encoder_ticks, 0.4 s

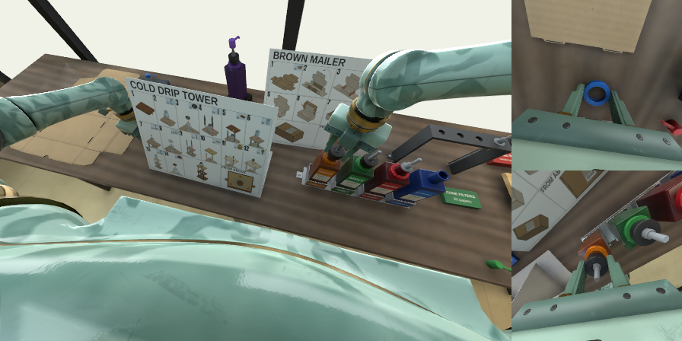R joints -64 147 59 118 117 -77 -56, 402 -141 182, 0 0 -100, -39 -92 0, 37. L joints 55 68 -74 76 103 -77 -67, 432 516 12, 0 0 -100, 99 -10 0, 45. Torso joints 352. Base. Camera 121 14 567, 42 10 -90, 22 -97 0
1317,3716,2717,3392,3379,1176,1410,37,2677,2825,1211,2909,3218,1172,1286,45,352,0,0,2048

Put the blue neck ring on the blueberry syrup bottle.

1309,3717,2719,3388,3375,1175,1965,33,2676,2821,1211,2904,3218,1175,1283,42,351,0,0,2048
